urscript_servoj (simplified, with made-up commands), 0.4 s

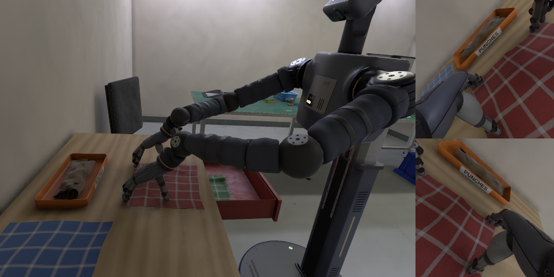R joints 57 22 -67 70 30 -63 52, 680 -124 815, 0 0 -100, 100 -3 0, 96, tips 15 -12 123, 21 106 124, 4 106 125, -13 107 122, -28 101 104. L joints 66 22 -82 67 45 -51 45, 683 93 815, 0 0 -100, -98 20 0, 96, tips 15 12 123, 21 -106 124, 4 -106 125, -13 -107 122, -28 -103 103. Torso joints 698. Base. Camera 650 769 1279, -19 -91 -36, -98 17 9
right: servoj([0.9884, 0.3802, -1.1614, 1.2192, 0.5202, -1.0929, 0.9004])
right: rq_move(0)
right: set_thumb([0.015, -0.012, 0.123])
right: set_index([0.021, 0.106, 0.124])
right: set_middle([0.004, 0.106, 0.125])
right: set_ring([-0.013, 0.107, 0.122])
right: set_little([-0.028, 0.101, 0.104])
left: servoj([1.1495, 0.3827, -1.4392, 1.1658, 0.7785, -0.8870, 0.7850])
left: rq_move(0)
left: set_thumb([0.015, 0.012, 0.123])
left: set_index([0.021, -0.106, 0.124])
left: set_middle([0.004, -0.106, 0.125])
left: set_ring([-0.013, -0.107, 0.122])
left: set_little([-0.028, -0.103, 0.103])
set_torso([0.698])
set_base([0.000, 0.000, 0.0000])

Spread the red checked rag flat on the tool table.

right: servoj([0.9934, 0.3703, -1.1596, 1.1935, 0.5281, -1.0838, 0.8879])
right: set_middle([0.004, 0.106, 0.126])
right: set_little([-0.029, 0.104, 0.102])
left: servoj([1.1519, 0.3748, -1.4379, 1.1478, 0.7886, -0.8841, 0.7713])
left: set_middle([0.004, -0.107, 0.126])
left: set_ring([-0.012, -0.107, 0.122])
left: set_little([-0.028, -0.105, 0.102])
set_base([0.000, 0.000, 0.0002])
